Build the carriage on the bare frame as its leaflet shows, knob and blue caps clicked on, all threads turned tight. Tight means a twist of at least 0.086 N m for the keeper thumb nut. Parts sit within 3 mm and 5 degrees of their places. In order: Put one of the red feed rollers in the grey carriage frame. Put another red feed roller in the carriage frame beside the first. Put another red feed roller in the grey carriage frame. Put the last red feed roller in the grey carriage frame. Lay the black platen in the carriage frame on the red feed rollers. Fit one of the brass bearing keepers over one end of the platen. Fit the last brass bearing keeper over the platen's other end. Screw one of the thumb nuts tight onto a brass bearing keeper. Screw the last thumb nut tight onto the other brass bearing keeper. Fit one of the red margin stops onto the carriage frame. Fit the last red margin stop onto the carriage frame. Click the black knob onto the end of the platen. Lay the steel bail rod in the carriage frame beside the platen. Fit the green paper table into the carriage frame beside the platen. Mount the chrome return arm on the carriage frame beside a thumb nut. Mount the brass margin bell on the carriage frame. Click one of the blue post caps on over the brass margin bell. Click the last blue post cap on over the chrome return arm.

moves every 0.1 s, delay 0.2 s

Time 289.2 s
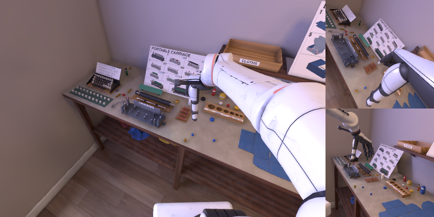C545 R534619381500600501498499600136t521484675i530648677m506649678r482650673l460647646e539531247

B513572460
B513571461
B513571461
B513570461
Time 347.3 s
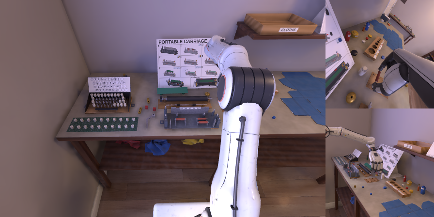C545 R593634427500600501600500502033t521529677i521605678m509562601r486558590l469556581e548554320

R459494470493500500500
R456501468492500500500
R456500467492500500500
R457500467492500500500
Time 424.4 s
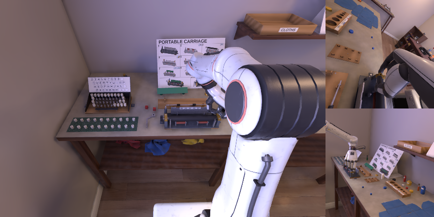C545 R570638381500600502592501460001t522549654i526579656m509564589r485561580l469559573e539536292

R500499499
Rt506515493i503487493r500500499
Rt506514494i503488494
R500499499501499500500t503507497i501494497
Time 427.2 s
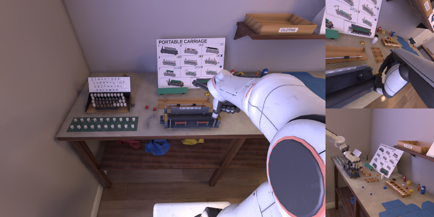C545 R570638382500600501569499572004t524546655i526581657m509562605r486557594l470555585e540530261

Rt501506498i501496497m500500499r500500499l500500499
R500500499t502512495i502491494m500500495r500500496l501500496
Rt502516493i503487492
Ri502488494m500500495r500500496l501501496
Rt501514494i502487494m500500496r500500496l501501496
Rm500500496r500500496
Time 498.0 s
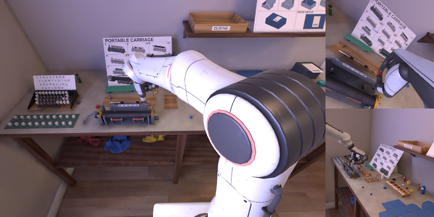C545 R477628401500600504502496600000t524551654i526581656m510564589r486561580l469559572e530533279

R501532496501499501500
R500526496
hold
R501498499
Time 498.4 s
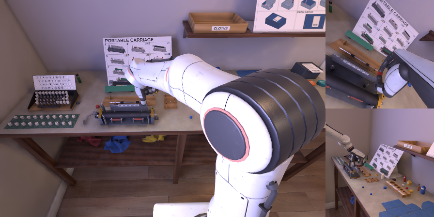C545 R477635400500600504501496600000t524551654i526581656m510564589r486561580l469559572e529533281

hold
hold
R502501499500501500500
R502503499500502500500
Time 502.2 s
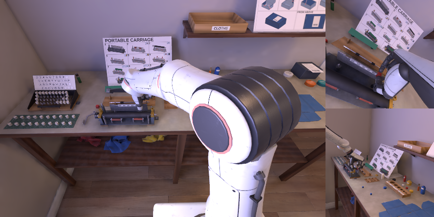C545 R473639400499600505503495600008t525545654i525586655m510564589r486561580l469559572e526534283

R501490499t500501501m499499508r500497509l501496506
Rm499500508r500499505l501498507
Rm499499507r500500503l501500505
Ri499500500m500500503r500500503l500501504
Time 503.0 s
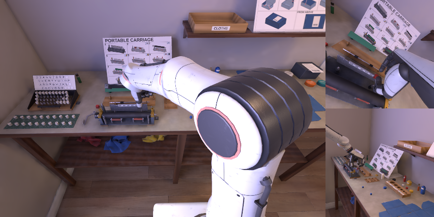C545 R473635400500600505503495600008t525545655i525588657m509562603r486557591l469556583e527534282

hold
hold
hold
hold
Rt500495506i499506508
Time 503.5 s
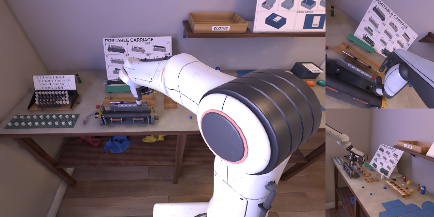C545 R473631400499600505503495600008t525545655i525588657m509561605r486557594l470555585e528533280

Rt499479517i496525519
Rt499463522i495546520
Rt500451514i498545510
Rt499462504i501527501
Rt498479497i502514497
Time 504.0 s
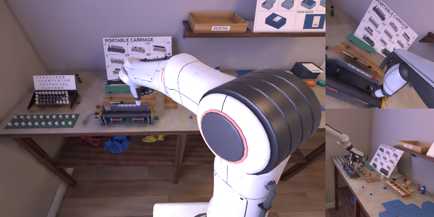C545 R473631400499600505503495600070t524507678i520634679m509562605r486557594l470555585e528533280

Rt498492497
Rt498496499
hold
hold
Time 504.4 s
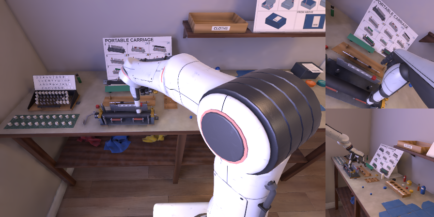C545 R473631400499600505503495600095t522486675i522643678m509562605r486557594l470555585e528533280

hold
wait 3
R498490500t500510502i500497500
R494481501t500516502i500492500
R488481501t500516501i500492499
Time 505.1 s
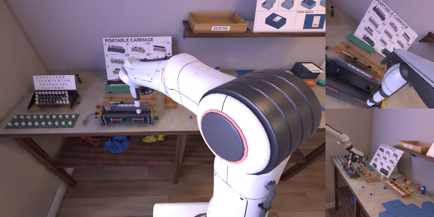C545 R473630400500600505503495600097t521484675i522642678m509562605r486557594l470555585e528533280

R482488502499500500500t500511500i500494499
R477493503t500510499i500493499
R476496503t500511500i500488500
R476498503500499500500t500512500i500489500
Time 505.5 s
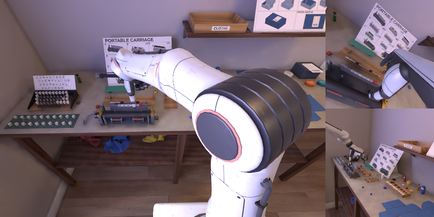C545 R466624401499600505503495600072t521503677i522632678m509562605r486557594l470555585e527534281

R476499503t500511500i500488500
R474499503t500510500i500488500
R476499503499500501500t500510500i500489500
R476499503t500509500i500488500
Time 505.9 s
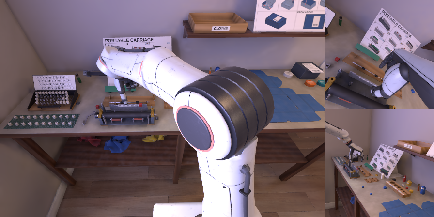C545 R455623402500600504502496600050t522517677i522616678m509562605r486557594l470555585e521536286

R476499503t500509500i500488500
R475499503500499500500t500509500i500494500
R476499503t500508500i500494500
R476499503t500501499i500496499
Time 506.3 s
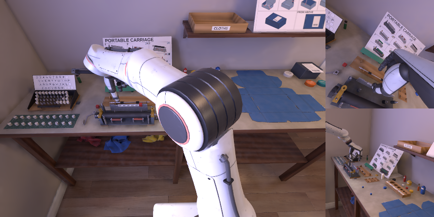C545 R443623404500600503502497600032t521529677i522601678m509562605r486557594l470555585e515540291

R476498502500500501500t500505499i500490498m500500497r500500497l500500497
R476499503t500499500i499500500m500500501r499500500l501500500
R475499503t500505500i500497500m500500499r500500499l500500499
R475499503500499500500t500499501i499503501m500500502r500500502l500500501
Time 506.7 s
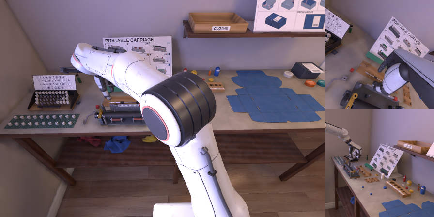C545 R432623406500600502502498600022t522535676i522594677m509562604r486557592l470556583e508544296

R475498503t500502500i500497500r500500501
R476500503499500501500t500499500i500501500
R477502503499500501500i500501500
R480505502
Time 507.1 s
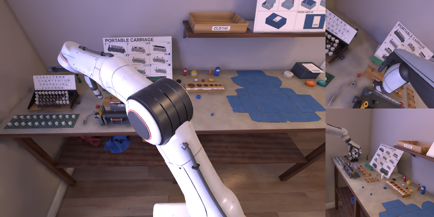C545 R421623407500600501501499600021t521536677i522596678m509561605r486557593l469555584e500550300

R484509501
R488512501i499500500
R492514501
R497515500
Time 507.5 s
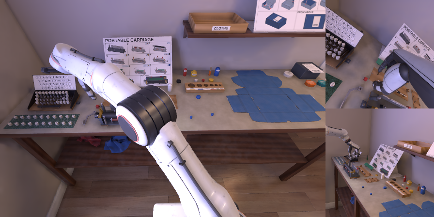C545 R412627408500600500501500600023t521536676i522597678m509562606r486557594l469556584e494557304

R499515500
R501515499
R501515499
R501514499
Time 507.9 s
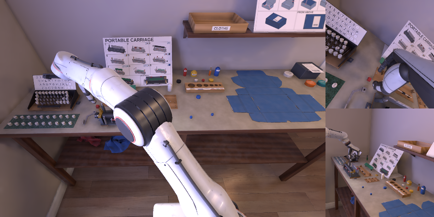C545 R410634409500600500501500600023t521536676i521597678m509562606r486557594l469556584e492560305

R501513499
R501507499
hold
hold
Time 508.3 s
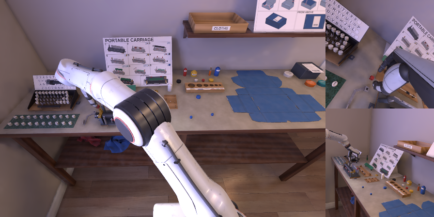C545 R410641409500600500501500600023t521536676i521597678m509562606r486557594l469556584e491561306

hold
R501499499
R499505499500502500500
R495514498500507500500
R493519498500507500500
R496516498500504500500
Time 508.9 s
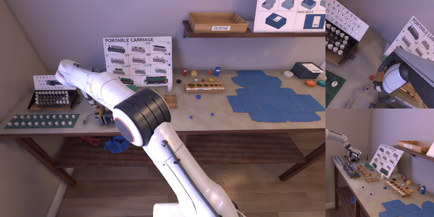C545 R410641409499600500502500600023t521536676i521597678m509562606r486557594l469556584e490561306

R500509499
hold
hold
Rt500502500i500497500
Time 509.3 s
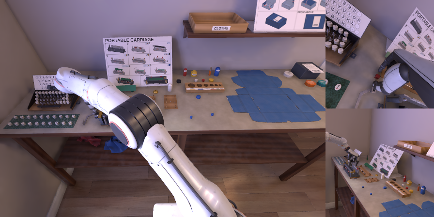C545 R408649408500600500509500600023t521536676i521597678m509562606r486557594l469556584e487566307

Rt500504500i500495500
Ri500495500
Rt500504500i500494500
Rt500503500i500494500
Rt499503501i500494500
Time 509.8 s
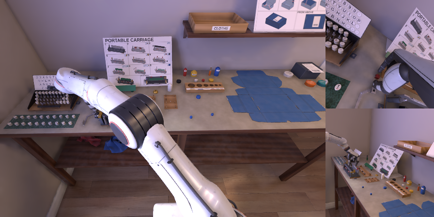C545 R408649408499600500509500600017t522539676i522593678m509561605r486557594l469556584e487566307

Rt500503500i501494499
Rt500504500i501493500
Rt500505500
Rt500504500i500495500
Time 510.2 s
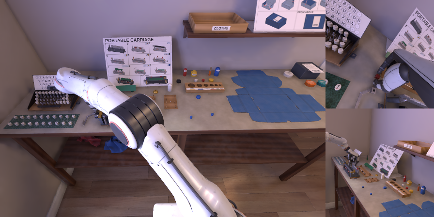C545 R408649408499600500509500600010t521543677i522586678m509561606r486557594l469556584e487566307

Rt500505500i501493500
Rt500505500i501494500
Rt499502500i500497500
Rt500505498i501494497m500500499r500500499
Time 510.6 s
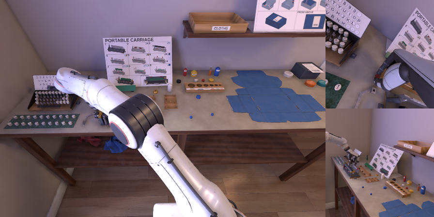C545 R408648409499600500509500600003t522548677i523581679m509561606r486557594l469556584e487566307

Rt501509497i502489496m500500496r500501496l501501497
Rt501513496i502486495m500499495r500500496l501501496
Rm500500495r500500496
Rt502513496m500500495r500500496l501501497
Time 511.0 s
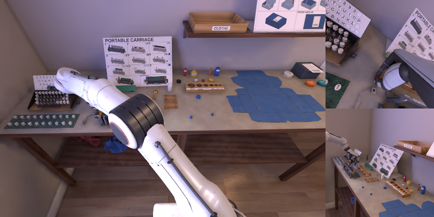C545 R408649408499600500509500600001t521548677i523579678m509562604r486557592l470556583e487566307

Rm500500495r500501496l501501497
Rm500500496r500501496l501501497
Rm500500496r500501496l500501497
R501497499m500500496r500501496l500501497
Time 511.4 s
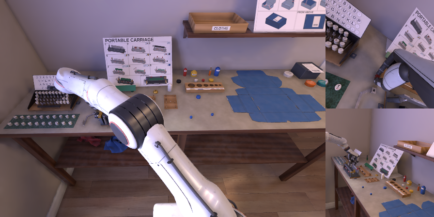C545 R408649408499600500509500600000t522549676i523579678m509562597r486557587l470557579e487566308

R501489499m500500496r500501496l500501497
R501477499m500501496r499501497l500501497
R502464499
R505456498500499500500m500502498r499502498
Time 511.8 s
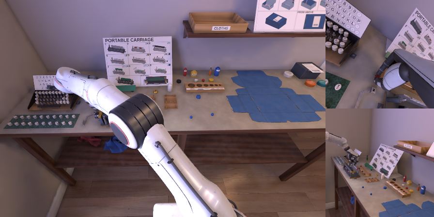C545 R408646408499600500509500600000t522549676i523579678m509562592r486559582l470559574e488565307

R518460493500498500500
R532468488500496500500
R543482484500495500500
R547495483499495500500
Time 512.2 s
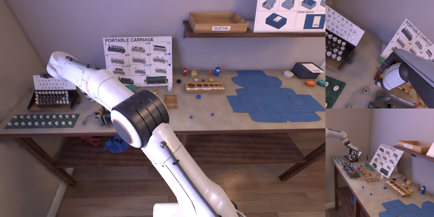C545 R413629407499600501507499600001t522549676i523579678m509564590r486560580l469560573e495555302

R544507484499495499500
R534513488500496499500
R519510492
R506502497
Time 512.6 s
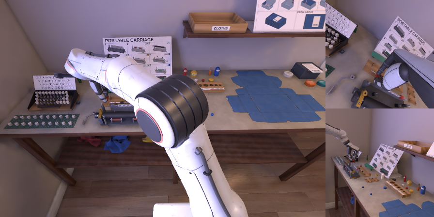C545 R430628401499600501499499600001t522549676i523579678m509564590r485560580l469560573e507544295

hold
hold
R500500499499501500500
R500502500499501499500
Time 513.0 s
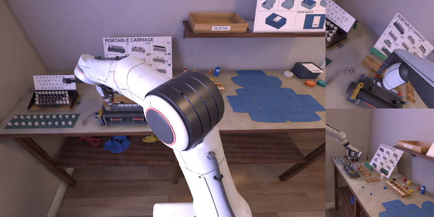C545 R434631399500600501498499600001t522549676i523579678m509564590r485560580l469560573e510542293

R501504500
R501504499
R501503499
R501503499
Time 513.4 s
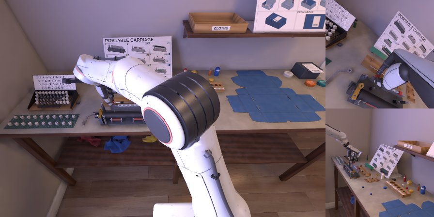C545 R434632399501600500499500600001t522549676i523579678m509564590r485560580l469560573e509543294

R501502499
hold
hold
hold
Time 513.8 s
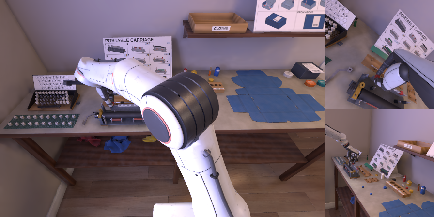C545 R434634399501600500499500600001t522549676i523579678m509564590r485560580l469560573e508543294

hold
R504500499
R507501499499500501500
R510501500499500507500
R513501499500500513500
R513500499500500513500
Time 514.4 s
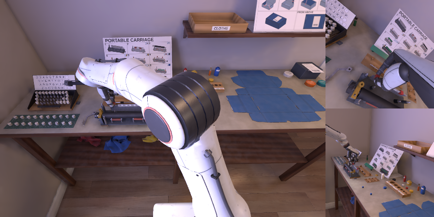C545 R436634399499600499499501600001t522549676i523579678m509564590r485560580l469560573e511542293

R510500499500500510500
R507500499500500506500
R505499499500500501500
R502500499500500494500
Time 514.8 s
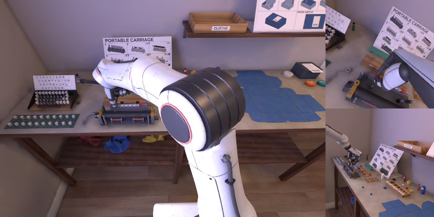C545 R439635399484599499498501600001t522549676i523579678m509564590r485560580l469560573e516539291

R498501499500500489500
R496501499500501488500
R496501499501500489500
R498500499501500493500
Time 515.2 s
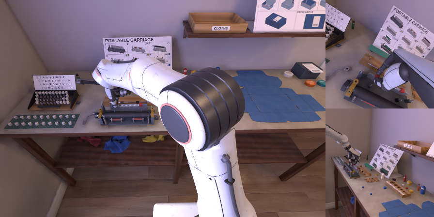C545 R440636399490599499498501600001t522549676i523579678m509564590r485560580l469560573e515540292

R500499499
hold
hold
R501499499t500509498i501490497
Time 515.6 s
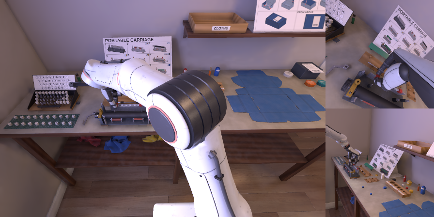C545 R439636399501600500499500600001t522549676i523579678m509564590r485560580l469560573e511542293

Rt500503499i500497499
Rt500499500i500501500
R501499499t500499500i500501500
Rt501499500i500502500
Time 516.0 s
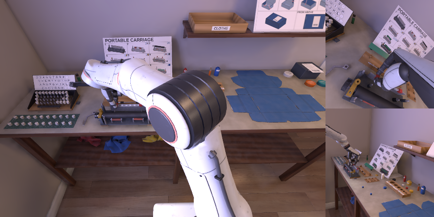C545 R439636399501600500499500600002t522549677i523579679m509564590r485560580l469560573e511542293

R501497499t501498500i500502500
R501492499t500495500i499507500m500499502r500499502l500499502
R501486499m500501505r501496504l500500504
R501484499t499498500m500500507r500498508l501497507
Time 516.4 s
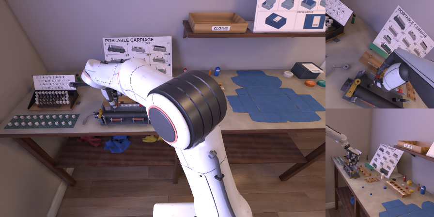C545 R439636399501600500499501600006t522546677i523582679m509564590r486560580l469560573e511542293

R501485499t499502500m500496508r500499506l502496506
R501491499i500500499m500498509r500500504l501498506
Rr500500503l501499504
Rt500501500m500500503r500500503
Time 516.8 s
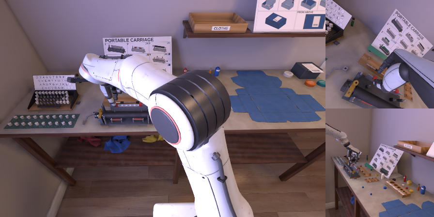C545 R439630399500600500499500600011t522543677i522588679m509563597r486557587l470556579e512541292

Rm499500503r500500503l500500502
R504498501t500497500i499503500r500500503
R518494511500502500500t500491500i499509500r500500503l500500501
R534490521500504499500t500490500i499510500
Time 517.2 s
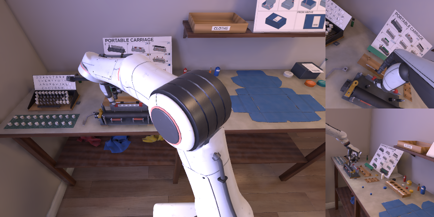C545 R439630399501600500499500600008t521545677i522588678m509561604r486557591l470555583e512541292

R544492527500506499500
R546497528500506499500
R548499529500506499500
R547499529500506499500t500499500i500501500
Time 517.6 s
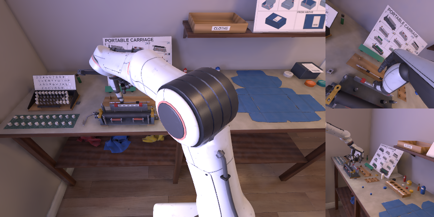C545 R451627407502600499504501600023t521536677i522597678m509562605r486557594l470555584e515541294

R546499529501507498500
R547499529501507498500
R547498528501506499500
R547499528501506498500
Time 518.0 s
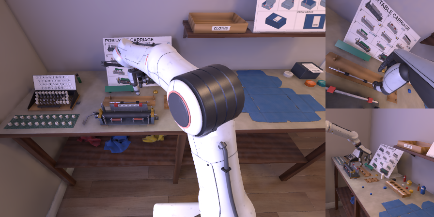C545 R472627421503600498514501599024t521535677i522598678m509562605r486557594l470555584e519542299

R547499529501506498500
R546499529501506498500
R547499529501507498500
R547499529501507498500
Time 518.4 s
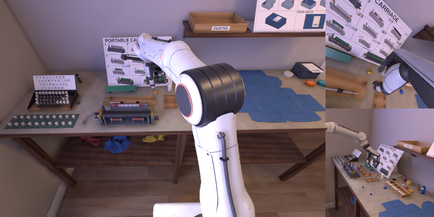C545 R492627434505600498523501597025t521534677i522598678m508562605r486557594l470555584e523545306

R547499529500506499500
R545499528500506499500
R545500528501506498500
R541503528501505498500
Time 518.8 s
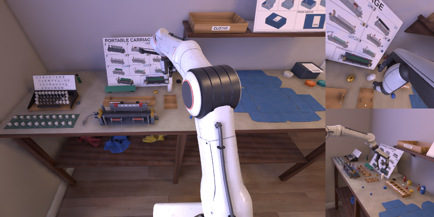C545 R515627449506600497533501594025t521534677i522598678m508562605r486557594l470555584e528553318

R526512527501504499500
R507521527
R496524529
R493520528
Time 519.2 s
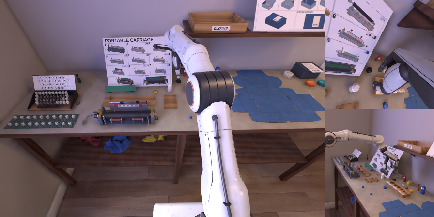C545 R529630459507600496540501592025t521534677i522598678m508562605r486557594l470555584e531561327

R495511517
hold
R499497499
hold
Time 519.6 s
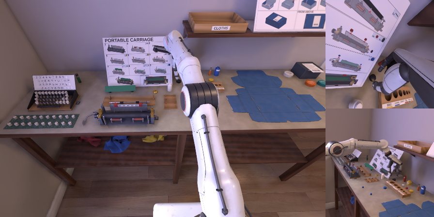C545 R527639470508600496540501592025t521534677i522598678m508562606r486557594l470555584e529577338

hold
hold
hold
R500499499
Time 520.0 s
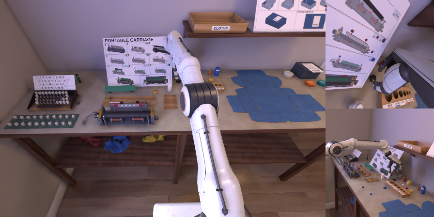C545 R527638470508600497540500592025t521534677i522598678m508562605r486557594l470555584e529577337

R500499499
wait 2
R501507499
R502516499
R503520499
R502517499
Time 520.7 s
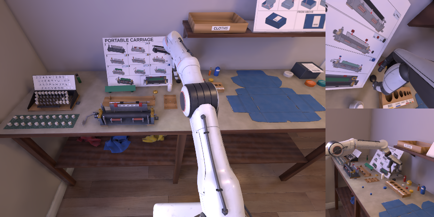C545 R527640471508600497540500592025t521534677i522598678m508562605r486557594l470555584e529577338

R501511499
R501507499
R501503499
hold
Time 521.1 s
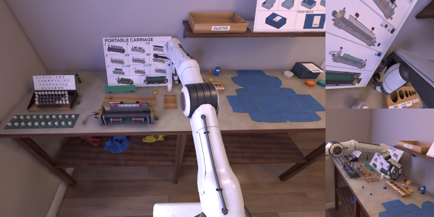C545 R527647471508600497540500592025t521534677i522598678m508562606r486557594l470555584e529577338

hold
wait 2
Rt500503500i499498500
Rt500505500i499496500
Rt500505500
